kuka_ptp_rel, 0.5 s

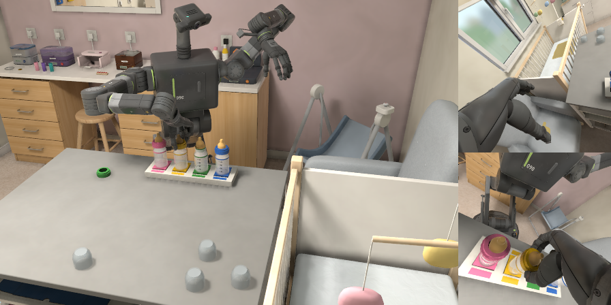R joints 104 34 -88 85 131 -93 -85, 452 -111 138, 1 0 -100, -76 65 0, 46, tips 14 16 124, 24 77 125, 6 76 125, -10 40 62, -21 39 56. L joints 20 129 26 126 102 -67 63, 400 289 346, 17 3 -98, -96 -20 -17, 96, tips 15 12 123, 21 -106 124, 4 -106 125, -13 -107 122, -28 -104 102. Torso joints 186. Base. Camera 1852 -320 848, -85 24 -47, 29 96 -2

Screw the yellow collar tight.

R: PTP_REL {A1 5.06, A2 14.15, A3 -6.91, A4 19.32, A5 -10.89, A6 30.63, A7 43.83}
R: GRIP(31.0)
R: SET_thumb({thumb_x -0.1, thumb_y 0.5, thumb_z -1.1})
R: SET_middle({middle_x 0.2, middle_y -1.0, middle_z -0.8})
R: SET_ring({ring_x 0.1, ring_y 0.4, ring_z -2.9})
R: SET_little({little_x -0.6, little_y 0.1, little_z -2.2})
L: PTP_REL {A1 0.05, A2 0.06, A3 0.10, A4 -0.20, A5 0.17, A6 -0.08, A7 -0.16}
SET_torso({t1 -1.1})
